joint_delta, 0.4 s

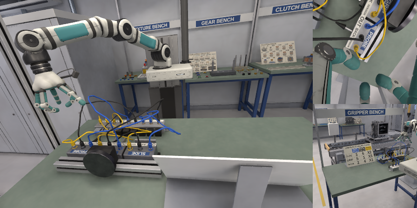R joints 33 58 41 8 81 -6, 686 -366 263, 6 12 -99, 88 -47 0, 36, tips 0 -26 133, 113 -37 128, 15 21 132, -15 21 132, -113 -36 129. Torso joints 741. Base. Camera 1152 87 473, -90 -14 -41, -10 99 -11

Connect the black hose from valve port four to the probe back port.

R500501505500495499501t500499500i500500500m501501500r500500500l500500500 T540 B500500500
